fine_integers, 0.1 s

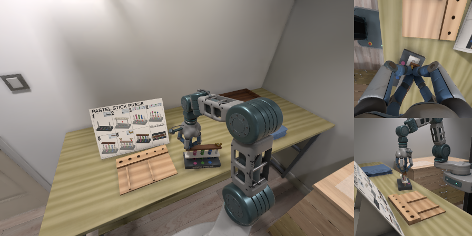R 496 -83 144, 0 0 -100, 81 -59 0, 9, tips 0 -14 154, 10 0 152, 0 14 155, -10 0 152. Base. Camera 22 136 724, 75 -24 -61, -31 -95 0
49645,-8350,14371,28031,14163,-89,931,0,-1420,15371,1043,0,15207,0,1411,15520,-962,0,15176,0,0,0

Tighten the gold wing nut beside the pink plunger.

49800,-8303,14362,29008,12048,-90,0,0,150,14391,-1252,0,13609,0,-1467,13509,1236,0,13665,12,0,-3
